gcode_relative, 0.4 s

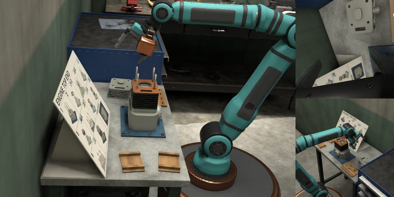R 487 -81 225, 53 -9 -84, -84 11 -54, 108. Camera 665 1305 728, -17 -88 -45, -98 15 9

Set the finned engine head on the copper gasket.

G91 G1 X12.1 Y-48.8 Z-67.4 A3.7 B20.3 C-0.8 S107.5
